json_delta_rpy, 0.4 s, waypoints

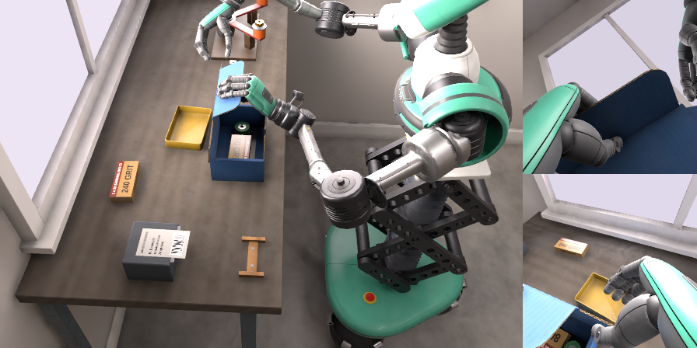R 617 -142 1090, -17 57 -80, 99 11 -12, 42, tips 15 17 125, 21 74 126, 4 73 126, -12 74 122, -27 78 109. L 583 1 1085, 97 -17 -20, -19 7 -98, 3, tips 15 -35 124, 20 -54 126, 4 -52 125, -13 -50 122, -28 -52 110. Base. Camera 444 1022 1905, 3 -66 -75, -100 -5 1

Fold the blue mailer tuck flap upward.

{"right": {"position": {"x": -0.6, "y": 1.6, "z": -3.5}, "rotation": {"roll": 0.0, "pitch": -0.3, "yaw": 0.0}, "grip": 0.27, "thumb": {"thumb_x": 0.0, "thumb_y": 8.7, "thumb_z": -0.6}, "index": {"index_x": 0.0, "index_y": -7.2, "index_z": -1.1}, "middle": {"middle_x": 0.0, "middle_y": -4.5, "middle_z": -0.6}, "ring": {"ring_x": 0.0, "ring_y": -4.0, "ring_z": 0.0}, "little": {"little_x": 0.0, "little_y": -6.0, "little_z": -0.1}}, "left": {"position": {"x": -4.8, "y": 0.5, "z": 12.5}, "rotation": {"roll": -0.3, "pitch": 17.6, "yaw": 0.2}, "grip": 0.32, "thumb": {"thumb_x": -0.1, "thumb_y": 11.3, "thumb_z": 0.0}, "index": {"index_x": 0.5, "index_y": -15.1, "index_z": 0.0}, "middle": {"middle_x": 0.0, "middle_y": -16.5, "middle_z": -0.1}, "ring": {"ring_x": 0.0, "ring_y": -20.7, "ring_z": -0.1}, "little": {"little_x": 1.4, "little_y": -25.1, "little_z": -1.3}}}
